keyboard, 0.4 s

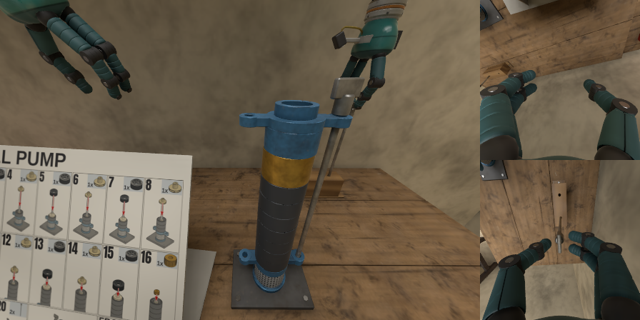R 275 60 408, -1 100 1, 1 -1 100, 26, tips 0 -22 146, 12 21 146, -12 21 146. L -242 20 303, 15 93 35, -93 1 37, 74, tips 0 46 145, 12 -45 146, -12 -45 147. Base. Head 0 29. Camera 353, 0 48 88, 100 0 0

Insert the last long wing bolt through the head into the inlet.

R> x13 thumb 0 7 0 index 0 -7 0 middle 0 -7 0
